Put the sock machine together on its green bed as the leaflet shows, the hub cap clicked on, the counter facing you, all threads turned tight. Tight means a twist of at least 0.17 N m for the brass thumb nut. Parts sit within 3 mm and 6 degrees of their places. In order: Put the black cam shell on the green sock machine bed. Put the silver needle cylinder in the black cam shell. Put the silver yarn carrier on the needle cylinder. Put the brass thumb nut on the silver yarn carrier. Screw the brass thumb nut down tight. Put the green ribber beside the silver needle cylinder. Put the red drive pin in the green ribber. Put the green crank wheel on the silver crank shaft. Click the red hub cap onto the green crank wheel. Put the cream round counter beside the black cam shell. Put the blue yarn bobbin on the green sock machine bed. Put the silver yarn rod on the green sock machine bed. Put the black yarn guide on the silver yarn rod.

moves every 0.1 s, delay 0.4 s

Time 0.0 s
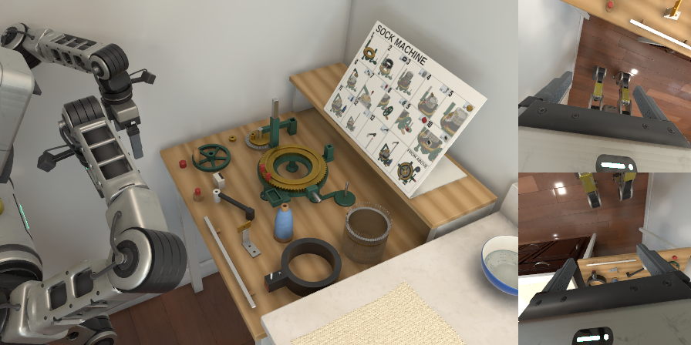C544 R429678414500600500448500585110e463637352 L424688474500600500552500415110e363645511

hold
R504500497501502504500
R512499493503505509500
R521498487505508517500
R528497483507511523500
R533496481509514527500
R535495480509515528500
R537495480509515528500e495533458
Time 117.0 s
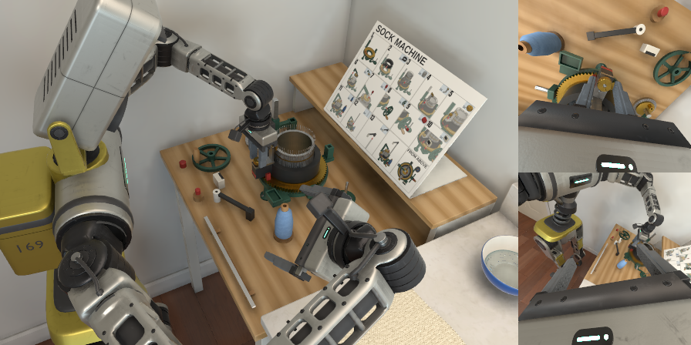C544 R512649378445548568548451573110e486647302 L501727499500600500444500583033e439658534

L489485527500475505500
L490489533500470505500
L493492536500469505500
L495495536501469505500
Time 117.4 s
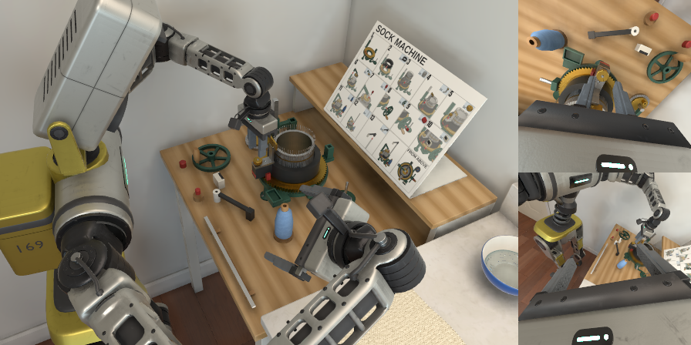C544 R512649378445548569548451573110e486647302 L500717501499600500440499580033e438654535

L498498536503468504500
L500501537504468503500e501498500
L501504536504469503500e503497499
L503505535504469502500
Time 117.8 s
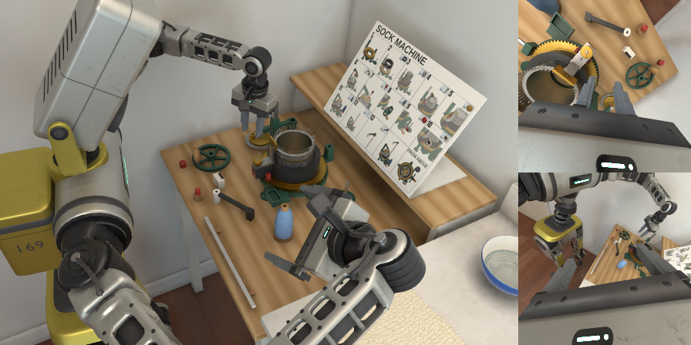C544 R512649378445548569548451573110e486647302 L496711514492600498412494548033e432653537

L505506534505469501500
L505507532505469499500
L505510531506469498500
L505511530506469498500
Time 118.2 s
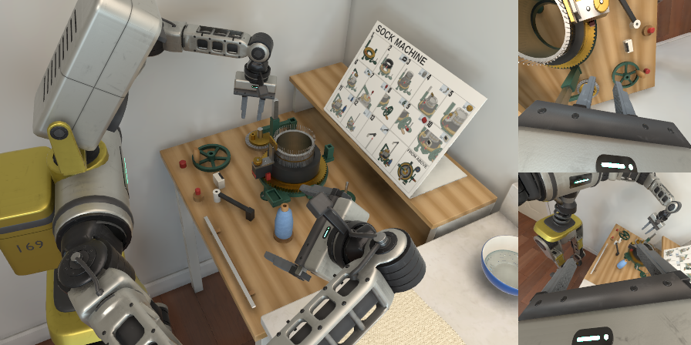C544 R512649378445548569548451573110e486647302 L496712530488599498401488501033e431652537

L506512527505469497500
L507514524504469495500
L506516523504469494500e503503499
L506518521504469494500
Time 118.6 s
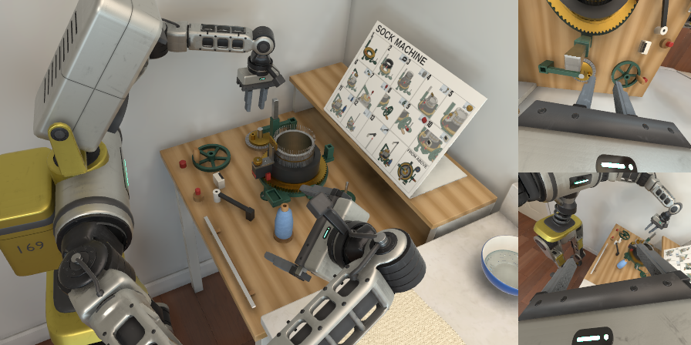C544 R512649378445548569548451573110e486647303 L499715545489599499412490454033e433654536

L506519518503469493500
L506521515502470492500
L507523514502470491500
L507526511501470489500
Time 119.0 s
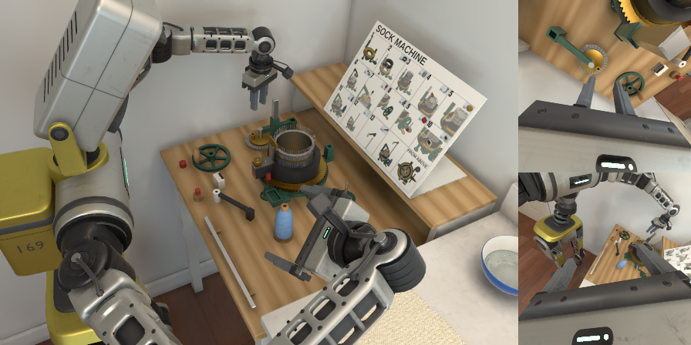C544 R512649378445548569548451573110e486647302 L502721556495600501443498418033e435656536

L507527509500471488500
L507526507499473489500
L506524506498475490500
L505519504499481492500e499506500
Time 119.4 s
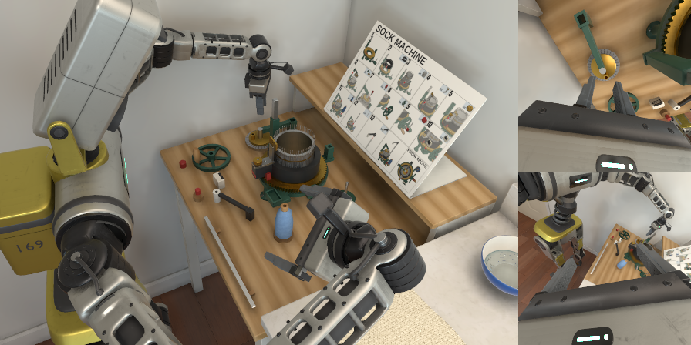C544 R512649378445548569548451573110e486647302 L505730563506600505487505401033e436660536

L503512503500488494500e497501500
L502505501500494496500
L500502500
hold
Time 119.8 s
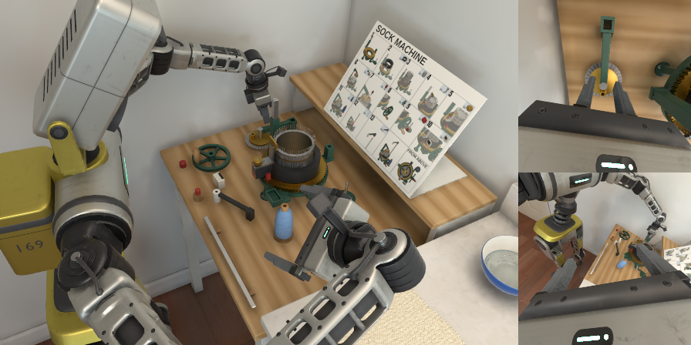C544 R512649378445548569548451573110e486647302 L508742566519598508529502404033e434666536

hold
hold
L500508500
L501516499
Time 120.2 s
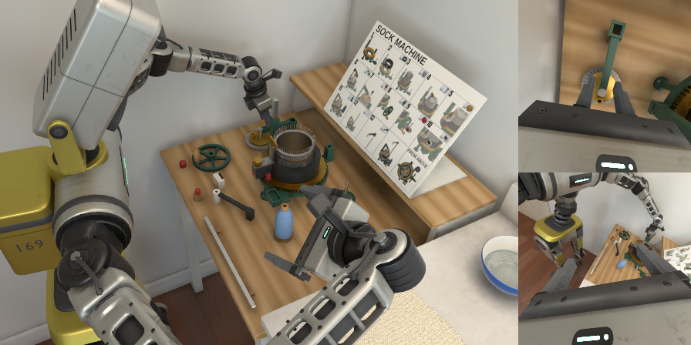C544 R512649378445548568548451573110e486647302 L509745567524597510540500409033e433666536

L502519500
L502517501
L502516501
L501513501
L501508500
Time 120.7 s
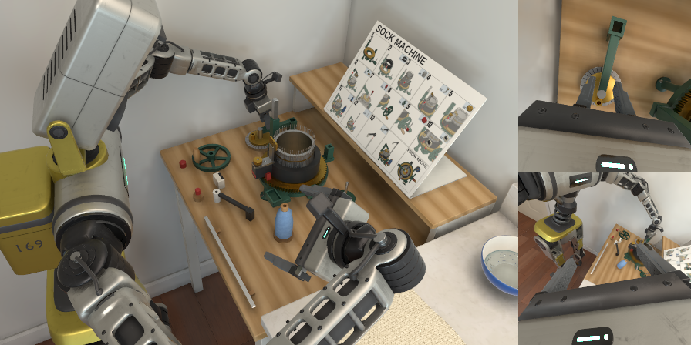C544 R512649378445548569548451573110e486647302 L509749567524597510540500408033e434668535

hold
hold
L500499500500500501467
hold
